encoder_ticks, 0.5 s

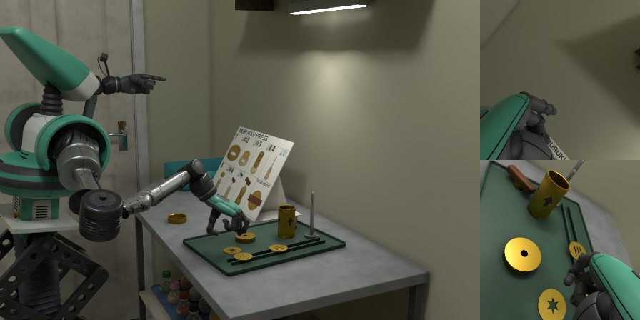R joints -26 66 30 131 -141 80 -119, 410 -419 896, -1 0 -100, 83 -55 0, 34, tips 15 13 109, 15 80 111, 6 44 74, -10 41 66, -21 39 60. L joints 49 38 1 138 37 -78 108, 488 182 1305, 64 -76 -8, -76 -64 -10, 72, tips 15 12 123, 16 -105 124, 6 -44 75, -10 -40 66, -22 -39 60. Torso joints 237. Base. Camera -368 -1594 1424, 56 80 -21, 82 -57 0
1752,2802,2388,3535,445,2958,691,34,15,13,109,15,80,111,6,44,74,-10,41,66,-21,39,60,2608,2484,2058,3622,2469,1156,3277,72,15,12,123,16,-105,124,6,-44,75,-10,-40,66,-22,-39,60,237,0,0,2048

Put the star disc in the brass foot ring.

1751,2794,2397,3519,442,2949,685,34,15,13,109,15,80,111,6,43,74,-10,41,66,-21,39,59,2608,2484,2058,3622,2469,1156,3277,72,15,12,123,16,-106,124,7,-43,75,-10,-40,66,-21,-39,60,237,0,0,2048
